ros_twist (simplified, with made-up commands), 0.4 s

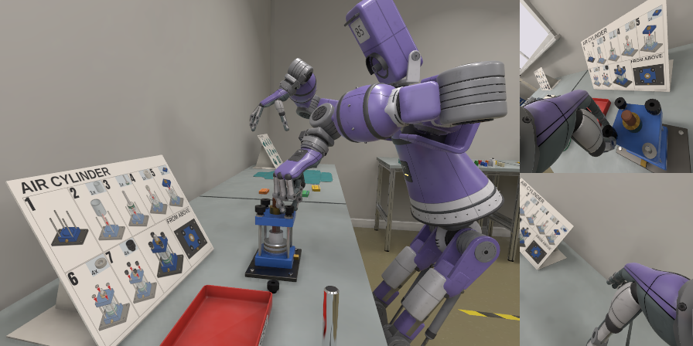R 496 -80 338, 0 0 -100, 100 0 0, 96, tips 15 -12 123, 21 106 124, 4 106 125, -13 107 122. L 454 325 160, 0 -1 -100, -81 -59 1, 10, tips 16 -29 123, 15 -63 125, 7 -45 63, -10 -43 56. Base. Camera 505 1025 350, 2 -99 -16, -100 -2 0

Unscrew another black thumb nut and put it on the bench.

right_twist: {linear: {x: 0.000, y: 0.000, z: 0.000}, angular: {x: 0.00, y: 0.00, z: 0.00}}
right_gripper: {position: 0.096}
right_thumb: {thumb_x: 0.000, thumb_y: 0.000, thumb_z: 0.000}
right_index: {index_x: 0.000, index_y: 0.000, index_z: 0.000}
right_middle: {middle_x: 0.000, middle_y: 0.000, middle_z: 0.000}
right_ring: {ring_x: 0.000, ring_y: 0.000, ring_z: 0.000}
left_twist: {linear: {x: 0.002, y: 0.003, z: 0.002}, angular: {x: 0.01, y: -0.01, z: 2.11}}
left_gripper: {position: 0.000}
left_thumb: {thumb_x: 0.000, thumb_y: 0.000, thumb_z: 0.000}
left_index: {index_x: 0.000, index_y: 0.000, index_z: 0.000}
left_middle: {middle_x: 0.000, middle_y: 0.000, middle_z: 0.000}
left_ring: {ring_x: 0.000, ring_y: 0.000, ring_z: 0.000}
cmd_vel: {linear: {x: 0.000, y: 0.000}, angular: {z: 0.000}}
